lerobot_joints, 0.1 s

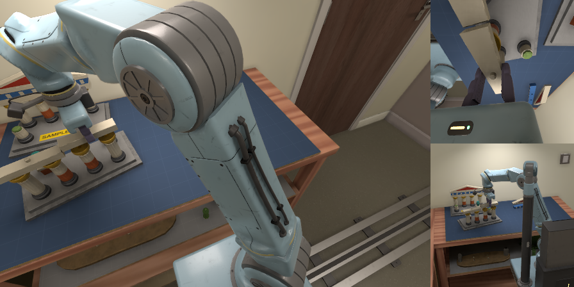R joints -40 21 -3 85 -24 88 87, 460 304 155, 0 1 -100, 97 22 0, 29. Torso joints 380. Base. Camera 12 154 505, 61 -25 -75, -39 -92 0
{"j1.pos": -39.5, "j2.pos": 20.7, "j3.pos": -3.3, "j4.pos": 85.1, "j5.pos": -24.3, "j6.pos": 88.0, "j7.pos": 87.4, "grip.pos": 40, "t1.pos": 380.1, "forward.pos": 0.0, "left.pos": 0.0, "turn_left.pos": 0.0}

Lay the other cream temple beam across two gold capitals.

{"j1.pos": -39.5, "j2.pos": 20.9, "j3.pos": -3.2, "j4.pos": 86.2, "j5.pos": -23.6, "j6.pos": 86.3, "j7.pos": 87.6, "grip.pos": 23, "t1.pos": 380.1, "forward.pos": 0.0, "left.pos": 0.0, "turn_left.pos": 0.0}
